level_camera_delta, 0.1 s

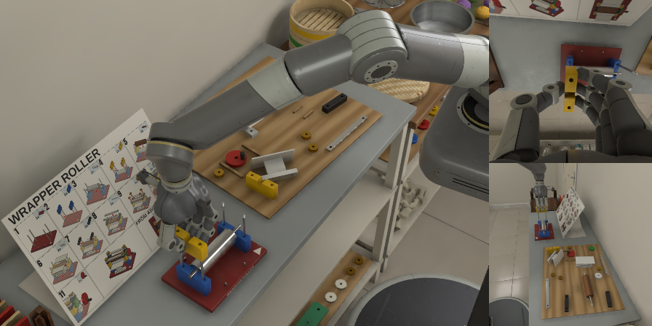R -142 1215 973, 2 100 3, 59 -4 81, 14, tips 0 -20 175, 30 17 178, 0 17 178, -30 17 178. Base. Camera 1397, -1 71 70, 100 2 0

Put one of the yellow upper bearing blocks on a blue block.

R500506501501500500486t500521491i500487495m500488495r500487495 B500500500
